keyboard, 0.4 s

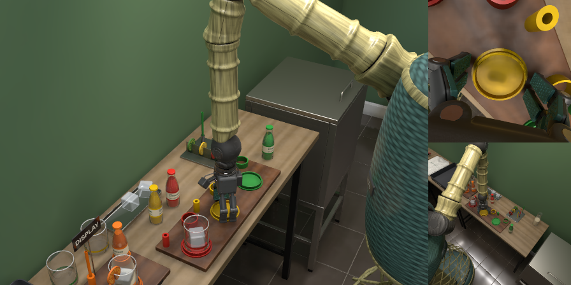R 32 1074 1195, -1 100 0, -17 0 99, 96. Base. Camera 1946, 0 57 82, 100 0 0

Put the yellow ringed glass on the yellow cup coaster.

> r19
